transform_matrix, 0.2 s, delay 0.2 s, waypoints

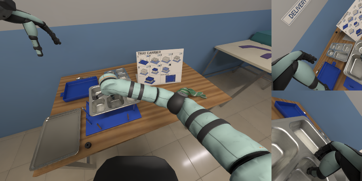R 483 144 172, 1 -4 -100, 95 33 -1, 23, tips 13 18 105, 18 54 106, 4 54 105. L 467 313 469, 0 0 -100, -100 0 0, 81, tips 13 10 103, 18 -89 104, 3 -90 105. Base. Head 0 42. Camera 131 2 608, 67 0 -74, 0 -100 0
right matrix: -0.326 0.945 0.007 0.483 0.945 0.326 -0.041 0.144 -0.041 -0.006 -0.999 0.172; gripper: 0.023; thumb: 0.013 0.018 0.105; index: 0.018 0.054 0.106; middle: 0.004 0.054 0.105
left matrix: 0.001 -1.000 -0.005 0.467 -1.000 -0.001 0.000 0.313 0.000 0.005 -1.000 0.469; gripper: 0.081; thumb: 0.013 0.010 0.103; index: 0.018 -0.089 0.104; middle: 0.003 -0.090 0.105
base: 0.000 0.000 0.000
head: 0.000 0.733

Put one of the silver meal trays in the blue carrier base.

right matrix: -0.340 0.940 -0.001 0.478 0.940 0.340 0.001 0.185 0.002 -0.001 -1.000 0.144; gripper: 0.009; thumb: 0.017 0.052 0.091; index: 0.016 0.029 0.095; middle: 0.004 0.043 0.100
left matrix: 0.001 -1.000 -0.001 0.466 -1.000 -0.001 -0.001 0.313 0.001 0.001 -1.000 0.469
